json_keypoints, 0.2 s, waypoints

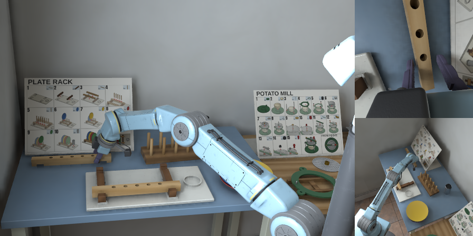R 834 -14 872, 41 13 -90, 73 -64 24, 43. Camera -153 886 1638, 52 -75 -40, -80 -59 6
{"arm": {"points": [784.7, -29.6, 980.1, 811.1, 6.5, 864.4, 856.7, -33.6, 879.2]}}

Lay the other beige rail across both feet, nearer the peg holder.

{"arm": {"points": [784.7, -29.6, 980.1, 825.7, -6.3, 869.2, 842.1, -20.8, 874.5]}}
